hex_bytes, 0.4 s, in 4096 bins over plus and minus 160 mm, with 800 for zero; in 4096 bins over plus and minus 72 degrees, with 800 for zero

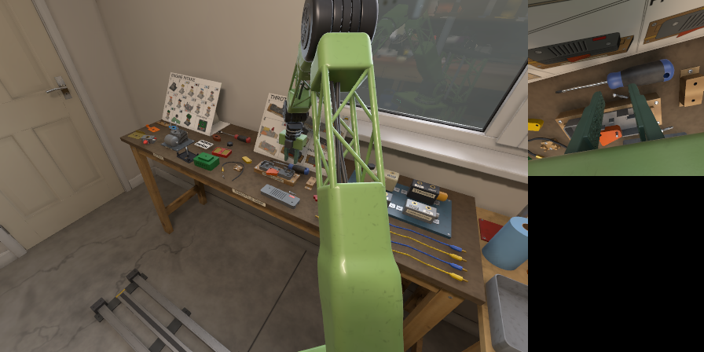R 123 605 886, 0 100 0, 85 0 -53, 36. Head -12 38. Camera 652, 0 61 79, 100 0 0

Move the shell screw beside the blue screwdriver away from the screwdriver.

7048038C9800800800A64800800
